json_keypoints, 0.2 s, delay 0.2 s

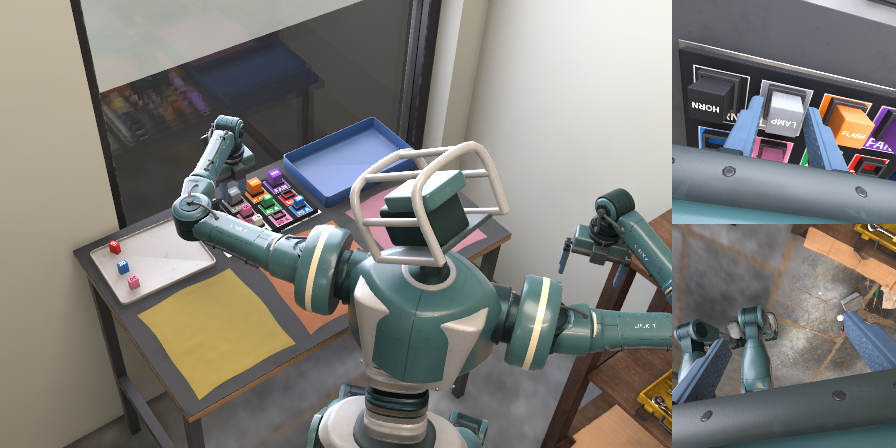R 327 -321 153, 0 0 -100, -1 -100 0, 110. L 415 575 49, 0 0 -100, 81 -59 0, 40. Base. Camera -1021 -112 1493, 69 19 -70, 30 -95 3
{"right": {"points": [327.2, -321.1, 272.9, 327.9, -255.6, 153.2, 326.8, -385.6, 152.6]}, "left": {"points": [415.1, 575.1, 169.4, 439.2, 557.5, 49.4, 391.0, 592.8, 49.3]}, "base": [0.0, 0.0, 0.000]}

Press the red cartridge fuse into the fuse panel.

{"left": {"points": [412.9, 576.3, 190.8, 437.0, 558.5, 70.8, 388.9, 594.0, 70.8]}, "base": [0.0, -0.1, 0.000]}
